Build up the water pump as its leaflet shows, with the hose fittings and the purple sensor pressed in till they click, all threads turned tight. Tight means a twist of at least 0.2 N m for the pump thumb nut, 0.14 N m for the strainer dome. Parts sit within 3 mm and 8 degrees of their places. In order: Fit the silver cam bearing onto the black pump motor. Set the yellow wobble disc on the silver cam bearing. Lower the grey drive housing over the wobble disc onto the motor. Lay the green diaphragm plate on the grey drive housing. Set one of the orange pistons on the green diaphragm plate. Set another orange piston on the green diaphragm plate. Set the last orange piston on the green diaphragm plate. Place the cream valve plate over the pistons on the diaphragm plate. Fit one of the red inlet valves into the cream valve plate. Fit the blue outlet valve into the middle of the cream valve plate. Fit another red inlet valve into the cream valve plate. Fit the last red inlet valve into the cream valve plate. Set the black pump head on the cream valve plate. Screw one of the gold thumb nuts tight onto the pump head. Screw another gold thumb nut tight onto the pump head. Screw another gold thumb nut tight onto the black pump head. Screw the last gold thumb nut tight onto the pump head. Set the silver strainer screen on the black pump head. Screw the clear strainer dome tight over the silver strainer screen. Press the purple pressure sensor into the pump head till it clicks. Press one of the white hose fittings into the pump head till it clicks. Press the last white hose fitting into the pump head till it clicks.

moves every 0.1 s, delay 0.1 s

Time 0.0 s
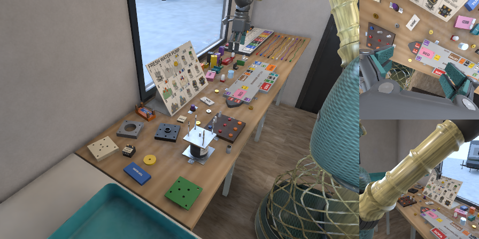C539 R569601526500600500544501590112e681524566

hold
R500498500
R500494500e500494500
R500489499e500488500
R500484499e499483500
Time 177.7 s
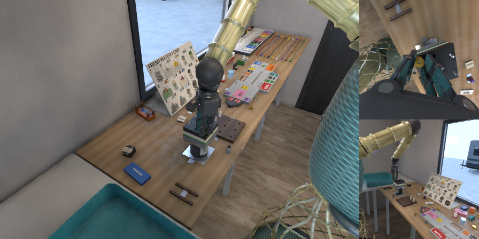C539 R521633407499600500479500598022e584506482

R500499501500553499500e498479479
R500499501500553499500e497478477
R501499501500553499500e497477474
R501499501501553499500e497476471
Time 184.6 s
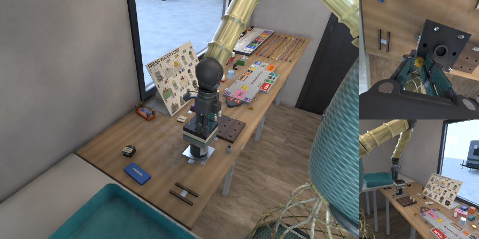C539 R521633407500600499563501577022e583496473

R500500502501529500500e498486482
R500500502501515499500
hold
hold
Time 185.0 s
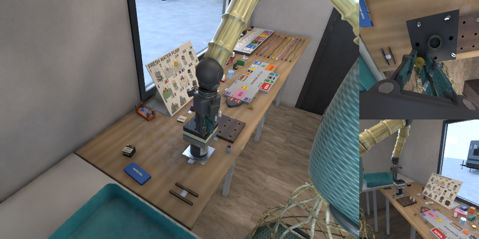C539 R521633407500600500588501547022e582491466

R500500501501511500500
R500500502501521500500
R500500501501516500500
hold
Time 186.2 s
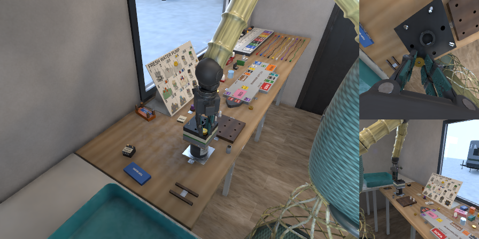C539 R521633407500600500599500516021e582486460

hold
hold
hold
hold
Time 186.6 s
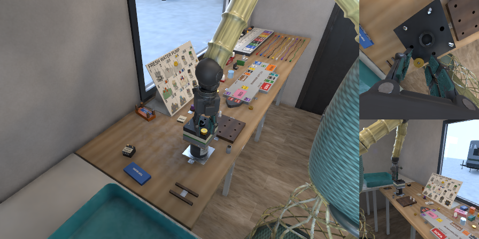C539 R521633408500600500599500515043e582486459

R501495500
R501488500
R505483505500498500500
R512483515500496500500e523494520
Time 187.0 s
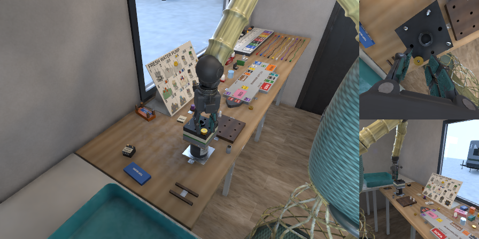C539 R521629408500600500599500515042e583485459

R522487527500490500500e531498533
R531495539499480499500e537503543
R535501544499469499500e540510549
R535505543500460500500e542517552
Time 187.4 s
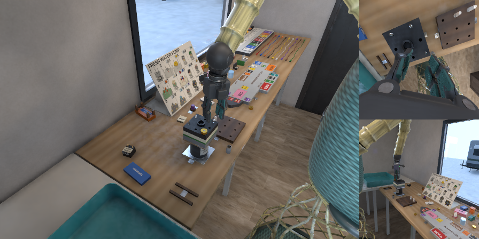C539 R534625424500600499590500544042e601485479

R534507541500456500500e543521550
R533508541501454500500e543523546
R532510540501454500500e544523541
R532511539500454499500e545524537
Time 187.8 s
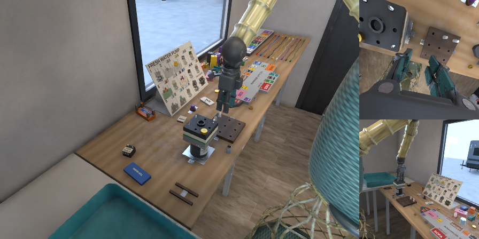C539 R547628440499600500549501587042e616492495

R532512538500455499500e546524533
R531513538501456500500e546522528
R529512537501456500500e545521524
R529512535501457500500e545520520
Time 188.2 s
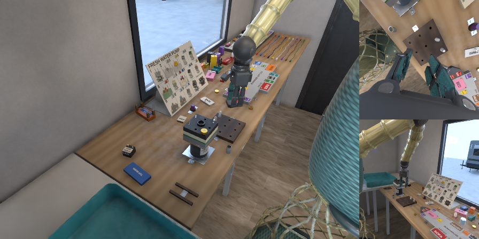C539 R562635460500600499474500597042e642505513

R528513535500458500500e545520517
R528513535500459500500e545519514
R528512536501459500500e545519511
R528512535501459500500e544517508
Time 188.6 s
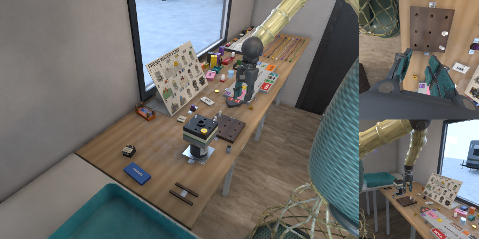C539 R575640476499600499421500562042e663514520

R527511534501460500500e543519506
R527512534501460500500e542518504
R528513534501460499500e540517502
R527516533501463499500e539519502
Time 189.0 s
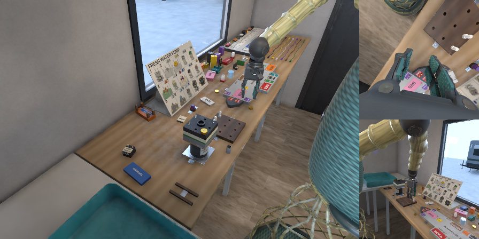C539 R586645489500600499401500513042e678521522

R525520532501469500500
R520525526500477500500
R514528518500484500500
R508527511501491500500e500513504
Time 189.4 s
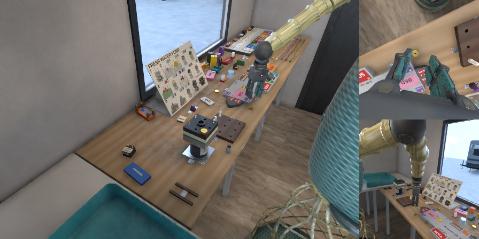C539 R596655502500600499404499471042e692529523

R504521505501496500500e494510503
R502513501e494505502
R500506500e495503501
R499502499e498502501
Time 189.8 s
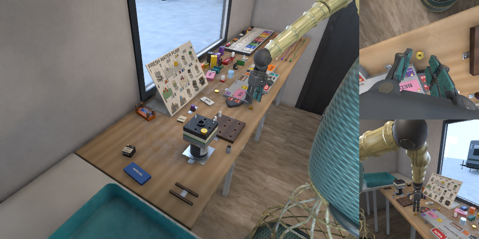C539 R598664504500600500406500465042e691533524

R500501499
hold
hold
hold
hold
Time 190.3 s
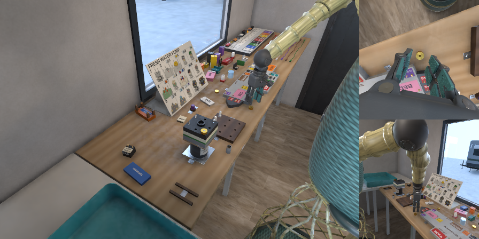C539 R598664504500600500406500465043e691534525

hold
hold
R499499499
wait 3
R499506498
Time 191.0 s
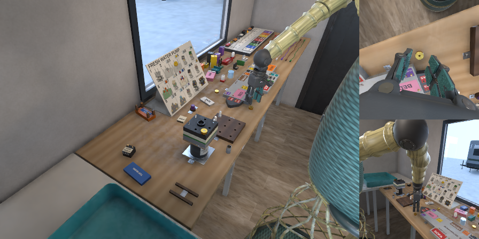C539 R597664504500600500406500465042e691534525

R499512497
R499517498
R499519499
R500516498500499500500e489508503
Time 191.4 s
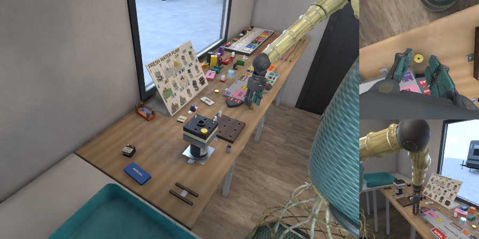C539 R597671503500600500406500465042e685536526

R500511499e494507502
R500507500e498505502
R500503500
hold
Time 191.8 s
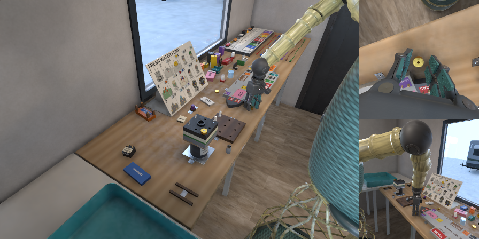C539 R597675503500600500407500464043e684538527

hold
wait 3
R500500499500500500469
hold
hold
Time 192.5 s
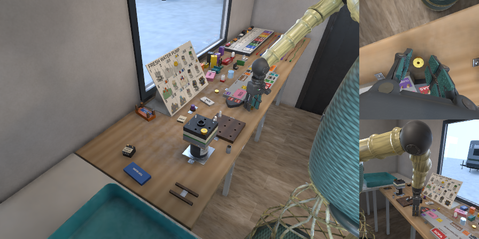C539 R597675503500600500407500464042e684538527

hold
hold
hold
R499495500
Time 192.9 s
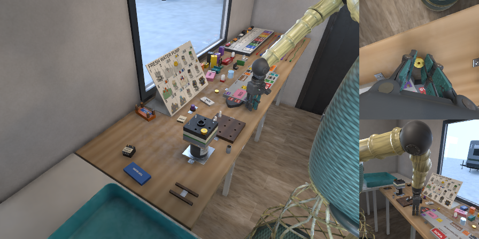C539 R597675503500600500407500464022e684538527

R499488500
R499474499500499500500e513490495
R497459497500497499500e517484492
R491450492500492499500e510477491
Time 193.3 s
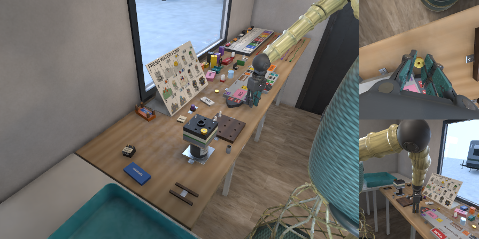C539 R597664503500600500407499462022e689533525

R484449485500485499500e498474492
R474456478500480499500e481472495
R465467471500476500500e462475497
R459475465500474500500e452477498
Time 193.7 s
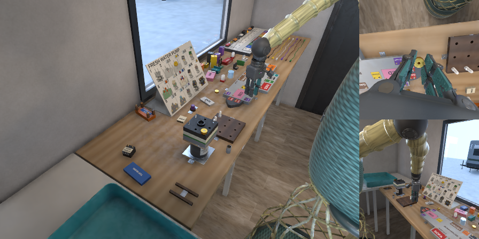C539 R588646496500600500419500442022e687525523

R457481462499473500500e446480497
R456483462499472500500e444483495
R456484461499472500500e444486493
R456484461499473501500e447488491
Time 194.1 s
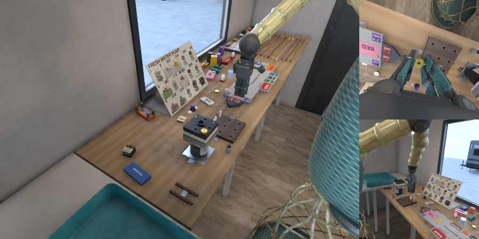C539 R569638479501600500450501414022e663515521

R455484462499473501500e449491490
R455484462499473501500e450493488
R455485461500473501500e450495486
R455485462500472501500e451497485
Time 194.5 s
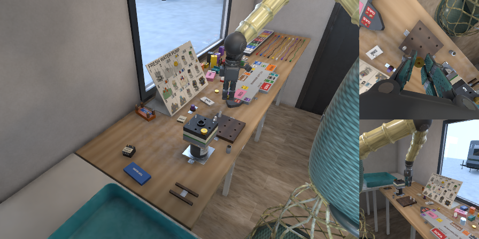C539 R550631462500600500489500401022e639510515

R455485462499472500500e452499484
R457487462499476500500e454501483
R459490464499480501500e457502482
R463494468500485501500e461503482
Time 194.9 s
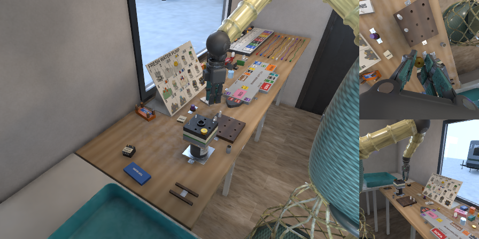C539 R531625445501600500528500404022e618509508

R469499473500491501500e466505484
R477505481500495501500
R486509489
R495510495
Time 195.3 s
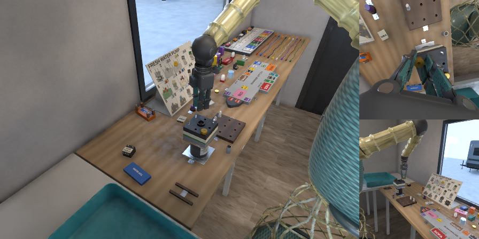C539 R519625435500600501540500408022e602511500

R499507499
R500503500
hold
hold
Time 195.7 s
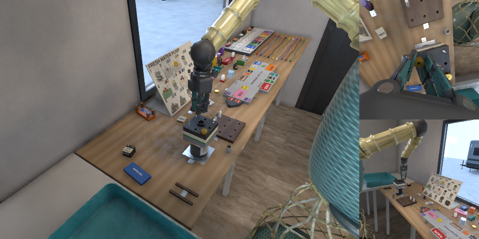C539 R518628434500600500540500408022e600512499

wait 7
R499500499
R496500498
R495500497
R495501497
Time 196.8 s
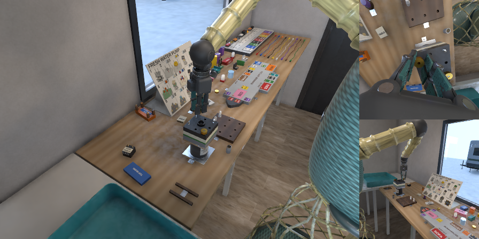C539 R516628433500600500540500408022e598512499

R495501497
R495500497
R496501498
R498503499
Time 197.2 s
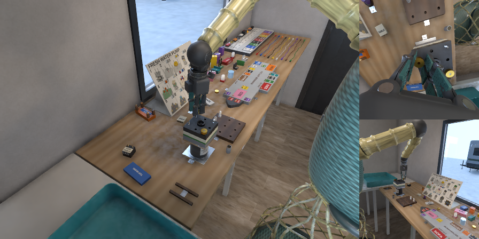C539 R515628432500600500540500408022e597513498

R500504500
R501505500
R500505499
R500504499
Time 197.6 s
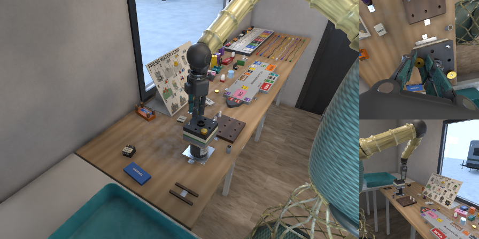C539 R514630432500600500540500408022e595514497

R500504500e500506503
R500505500e499507503
R500504500e499503501
hold
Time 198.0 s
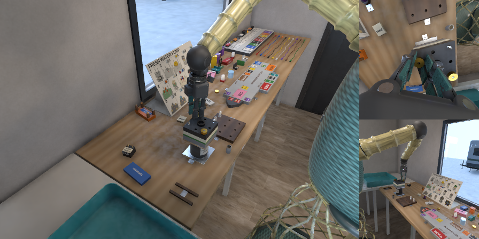C539 R515632432500600500540500408022e595515498

R500500499500500500500
hold
hold
R500500499500522500500
R500500499500545500500e497485489
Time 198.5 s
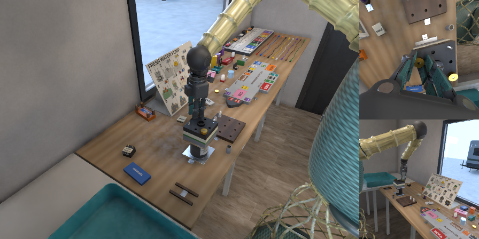C539 R515632432500600500540500408022e595516498

R500500499500552500500
R500500500500553500500e495481484
R500500500500553500500
R500500500500553500500e494480481
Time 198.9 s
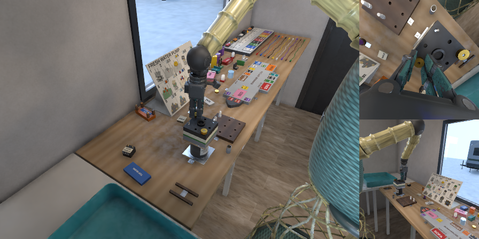C539 R514632432500600500458500409022e593505490

R500500501501553499500
R500500501501553499500e493479478
R500500501501553500500
R501501501501553500500
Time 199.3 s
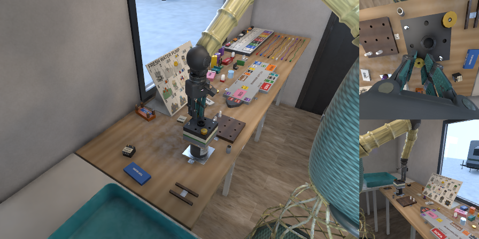C539 R514632432500600499409500458022e591499484

R501501501501553499500
R501501501501553499500e492478468
R501501501501553499500
R502501502501553499500
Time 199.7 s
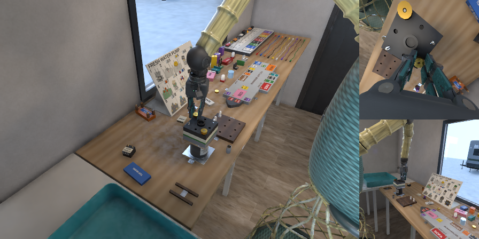C539 R514632432499600499412500547022e587486467

R502501502501553499500
R502501501501553498500
R502501501501553498500
R502501501501553499500e490488461
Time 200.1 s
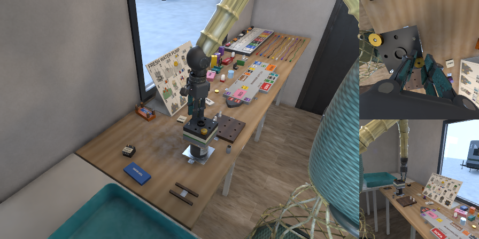C539 R514632432499600499473501596022e583478449

R503501501501552499500
R503501501501552499500
R503501501501553499500
R502501501501553499500e490495461
